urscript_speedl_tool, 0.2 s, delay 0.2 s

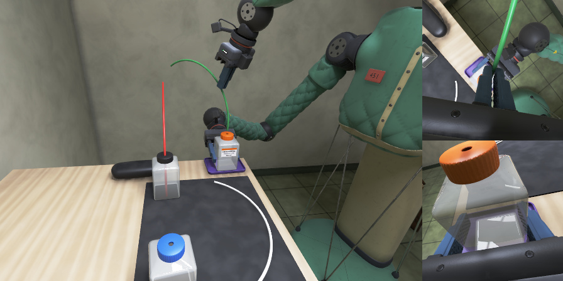R 68 382 664, 20 34 -92, -98 0 -21, 70. L 41 141 692, -31 91 27, 65 0 76, 5. Camera 420, 2 43 90, 100 -5 0

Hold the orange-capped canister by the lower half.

speedl(in_tool([0.000, 0.000, 0.000, 0.00, 0.00, 0.00]), a=5) # right
rq_move(117) # right
speedl(in_tool([-0.010, 0.001, 0.019, 0.00, 0.00, 0.00]), a=5) # left
rq_move(255) # left
